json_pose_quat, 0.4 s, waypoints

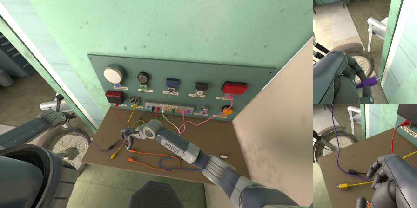R 319 225 138, -47 36 -80, 72 69 -12, 25, tips 17 19 106, 16 75 108, 7 43 74, -10 40 66, -21 39 59. L 419 580 178, 52 -9 -85, 0 -99 10, 3, tips 19 -33 108, 18 -56 110, 7 -46 62, -10 -44 55, -22 -42 50. Base. Camera 109 14 757, 64 9 -76, 15 -99 0
{"right": {"position": [0.319, 0.225, 0.138], "rotation": [0.305, -0.390, -0.866, -0.069], "gripper": 0.025, "thumb": [0.017, 0.019, 0.106], "index": [0.016, 0.075, 0.108], "middle": [0.007, 0.043, 0.074], "ring": [-0.010, 0.040, 0.066], "little": [-0.021, 0.039, 0.059]}, "left": {"position": [0.419, 0.580, 0.178], "rotation": [0.049, 0.962, 0.013, 0.267], "gripper": 0.003, "thumb": [0.019, -0.033, 0.108], "index": [0.018, -0.056, 0.110], "middle": [0.007, -0.046, 0.062], "ring": [-0.010, -0.044, 0.055], "little": [-0.022, -0.042, 0.050]}, "base": [0.000, 0.000, 0.000]}

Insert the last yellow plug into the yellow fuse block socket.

{"right": {"position": [0.307, 0.299, 0.029], "rotation": [0.253, -0.259, -0.928, -0.083], "ring": [-0.010, 0.040, 0.065], "little": [-0.021, 0.040, 0.059]}, "left": {"position": [0.419, 0.581, 0.178], "gripper": 0.000, "thumb": [0.020, -0.050, 0.098], "index": [0.022, -0.039, 0.098]}}
